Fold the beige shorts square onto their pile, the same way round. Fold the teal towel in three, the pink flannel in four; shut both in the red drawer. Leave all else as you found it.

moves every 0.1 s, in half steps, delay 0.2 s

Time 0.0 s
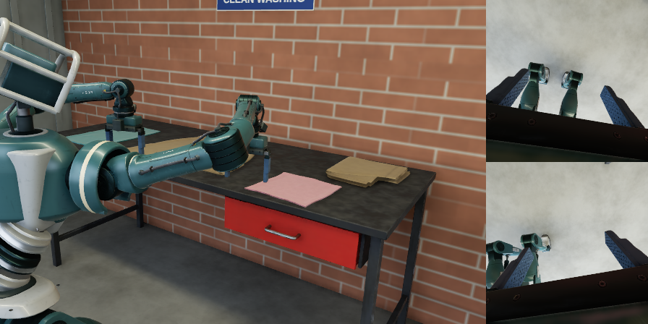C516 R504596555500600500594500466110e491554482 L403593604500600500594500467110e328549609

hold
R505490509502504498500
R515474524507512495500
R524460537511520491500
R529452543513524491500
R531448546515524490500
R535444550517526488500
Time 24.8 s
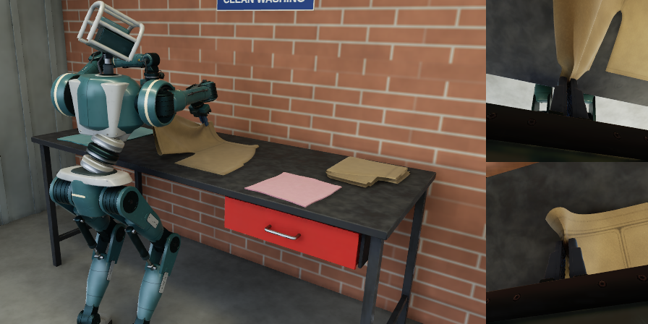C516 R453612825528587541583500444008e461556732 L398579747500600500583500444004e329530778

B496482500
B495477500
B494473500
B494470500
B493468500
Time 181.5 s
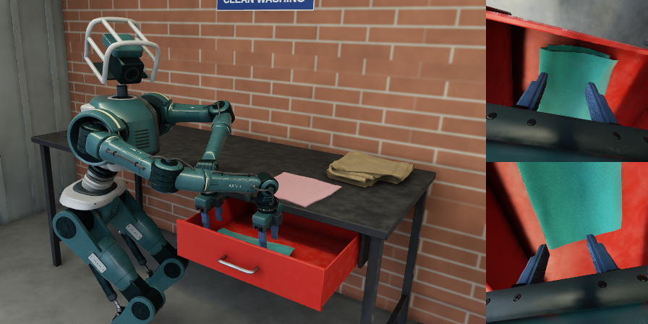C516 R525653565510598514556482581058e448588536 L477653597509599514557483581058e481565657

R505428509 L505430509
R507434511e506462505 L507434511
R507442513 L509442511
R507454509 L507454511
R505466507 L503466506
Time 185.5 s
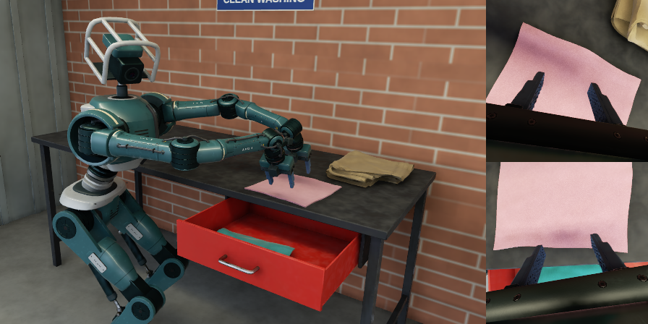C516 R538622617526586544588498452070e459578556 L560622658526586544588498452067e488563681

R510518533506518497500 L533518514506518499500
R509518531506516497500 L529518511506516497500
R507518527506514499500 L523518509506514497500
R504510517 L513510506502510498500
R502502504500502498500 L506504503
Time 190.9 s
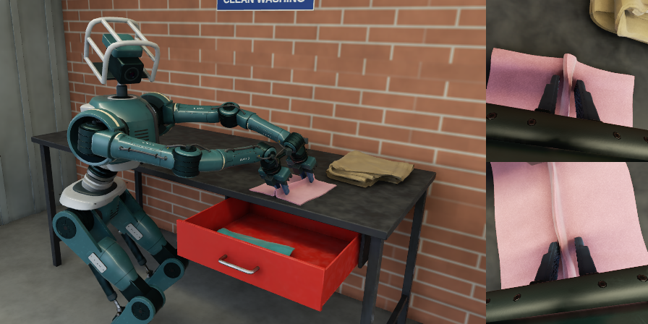C516 R541633628538581544576500435020e459585561 L570633663537582544576500436020e488571680

hold
R498508500498500502493 L500506500500500502493
hold
hold
R500508500
R500508500500498502495 L500506500500500500495
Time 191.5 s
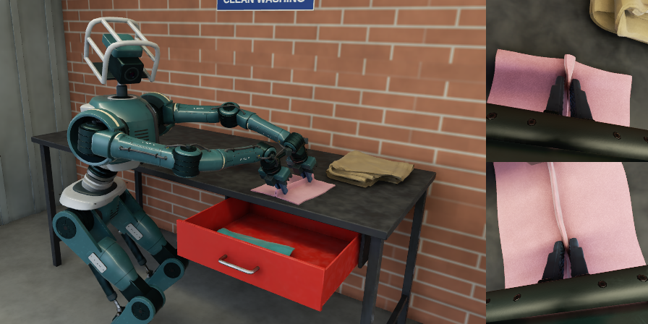C516 R541633628538582544576500435011e459585561 L570633663537582544577500436011e488571680

R500508500500500502495 L500506500500500500495
hold
hold
hold
R500508498500500500490 L500506500498500502490
hold
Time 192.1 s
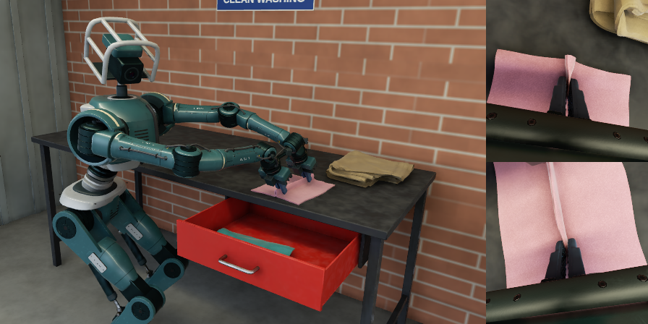C516 R541633629537582544576500435006e459585561 L570633663537581544576500436005e488571680

hold
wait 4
R500498498 L500496500
R500486498 L500484500
R500476500 L502474502500500500500
R500468500 L502468502
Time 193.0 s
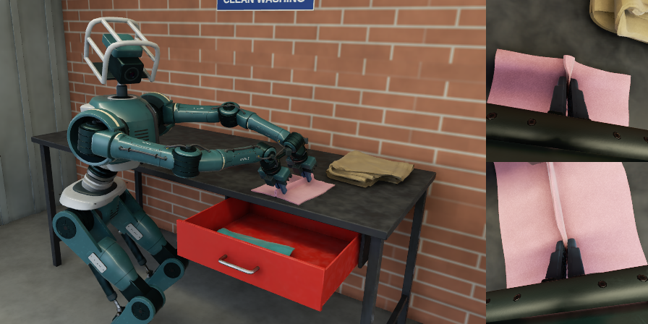C516 R541632628538581544576500435005e459585561 L570633663537582544576500436004e488571680

R500466500 L500466500
R500464500e502476498 L500464500
R500462500e502472498 L500462500
R500460500500498502500 L500462500
R500460500 L500460500
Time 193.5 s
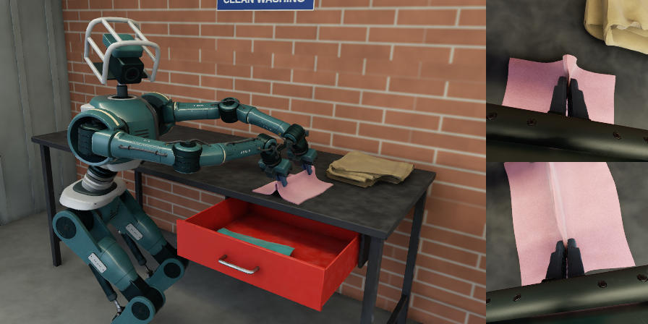C516 R541624628538582544576500435005e460581560 L570624663537582544576500435004e488566682

R500460500498500500500 L500460500498500498500
R500462500498500498500 L500462500
R498462500498500496500 L500462500498500498500
R498462498 L498462498498500496500
R496462498498500498500 L496462498498500496500
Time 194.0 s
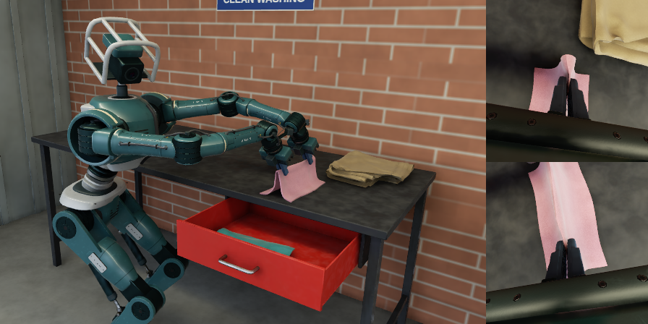C516 R541613628538582543577499436005e460575561 L570614663537582543576499435004e488560683

R496466500 L496466500498500498500
R498470498498500498500 L498470500496500498500
R498474498498500498500 L498472498
R496476500 L498476498498500498500
R498484500
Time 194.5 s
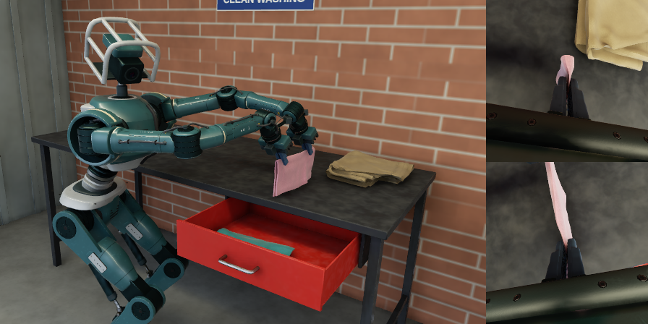C516 R540604628540582542576496435005e460570560 L569604663540582542576496435004e487555685

L500496500
R500502500
hold
R500500500498500500500
R500500500
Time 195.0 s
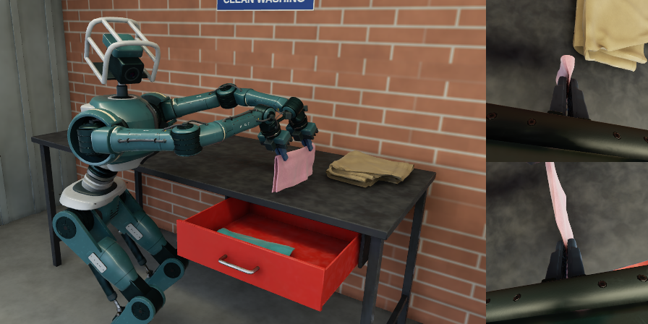C516 R540600628540582542576495435005e460568560 L569601663540582541576495435004e486553686

hold
hold
hold
hold
hold
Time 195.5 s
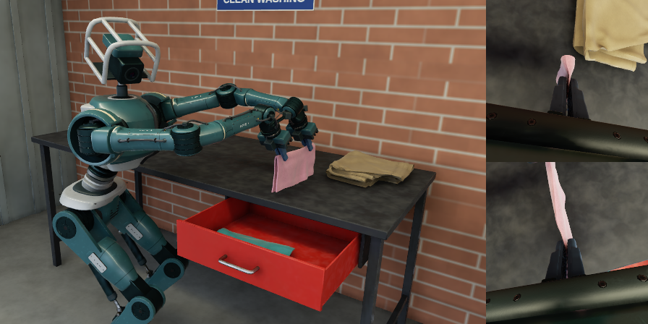C516 R540600628540582541576495435005e460568560 L569601663540582541576495435004e486553686

hold
hold
hold
hold
hold
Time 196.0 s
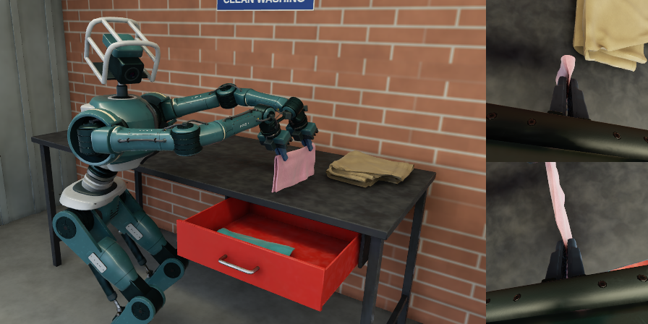C516 R540600628540582541576495435005e460568560 L569601663540582541576495435004e486553686

hold
hold
hold
hold
hold
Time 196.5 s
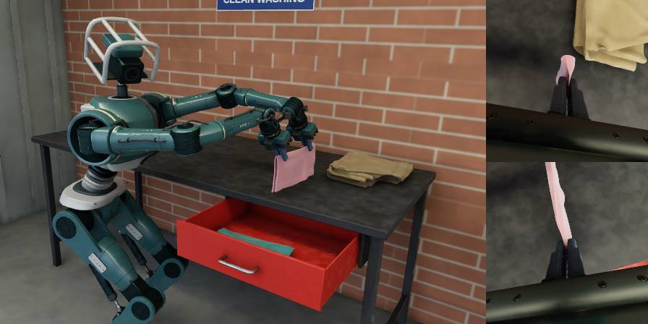C516 R540600628540582541576495435005e460568560 L569601663540582541576495435004e486553686

R494508503498500498500 L493508505498500498500
R487516509496500496500e497496490 L487516509495500493500
R483520512495500493500 L483518512493500493500
R478518514495498491500 L478518514493500493500
R476516515493498491500 L476516515493500491500
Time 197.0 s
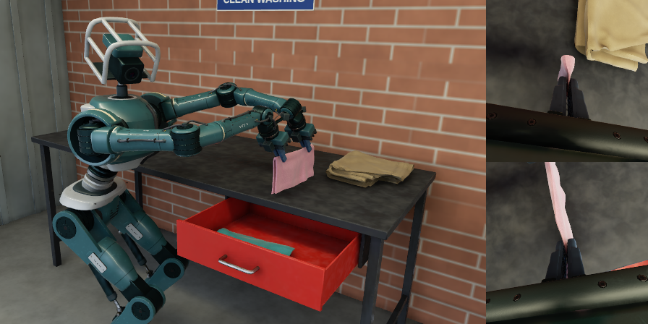C516 R539602629542582540576493435005e459568559 L567602664542582540576492435004e486552690

R474514517493500491500 L476516517493500491500
R472512521493500491500 L472514521493500491500
R471512523491500491500 L469512523491500491500e484484553
R469514523491500491500 L469514523491500491500e482488552
R469516525491500489500 L469516523491498491500
